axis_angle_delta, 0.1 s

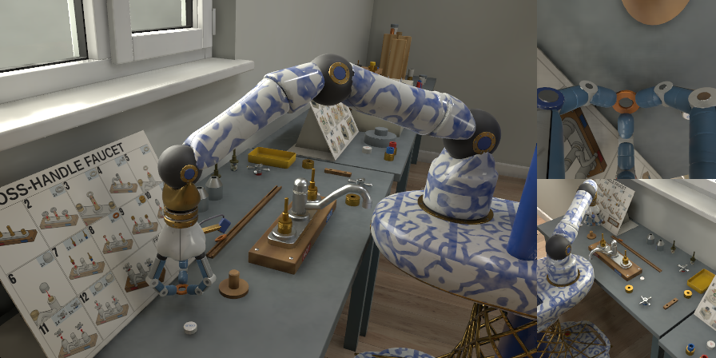R 520 402 26, 1 0 -100, -48 87 0, 23, tips 0 -20 132, 17 10 132, -17 9 132. Base. Camera 127 1008 556, 33 -86 -38, -93 -37 5

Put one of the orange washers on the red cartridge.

position: -1.5 -3.6 3.3; rotation: 0.00 0.00 -1.00 2.0; gripper: 0.8; thumb: 0.0 0.4 -0.3; index: -0.6 -0.4 -0.4; middle: 0.7 -0.3 -0.4
base: 0.0 0.0 0.0
